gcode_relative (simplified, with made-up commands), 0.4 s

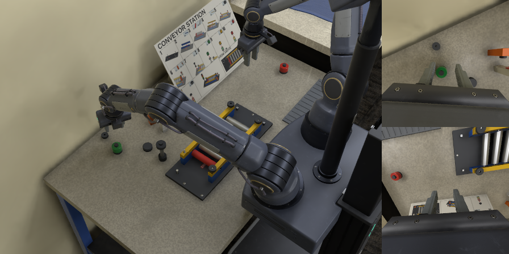R 430 -222 217, 0 0 -100, 5 100 0, 34. L 670 263 107, 30 -11 -95, -46 -89 -4, 44. Base. Camera -293 905 1447, 43 -47 -77, -76 -65 -3

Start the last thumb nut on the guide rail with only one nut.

T2 G91 G1 X43.0 Y5.1 Z-30.4 A-3.5 B-4.2 C14.3 S43.6
